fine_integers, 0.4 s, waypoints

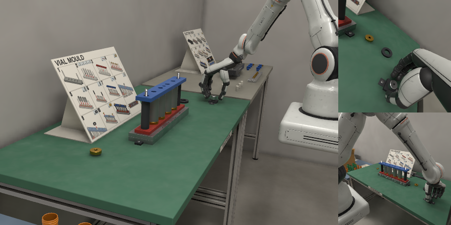R 558 -304 37, 0 0 -100, 100 7 0, 44, tips 21 34 176, 29 99 178, 6 99 178, -17 100 173, -39 103 155. Base. Camera 63 1378 480, 38 -88 -30, -91 -41 5
55793,-30426,3660,21438,22951,33,4434,2142,3354,17645,2945,9902,17796,583,9934,17767,-1742,9991,17275,-3912,10319,15481,0,0,0

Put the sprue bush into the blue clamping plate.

55792,-30430,3668,21435,22949,31,1866,2147,4570,17652,2947,8666,17813,583,8685,17785,-1745,8696,17286,-3929,9016,15489,0,-20,-1
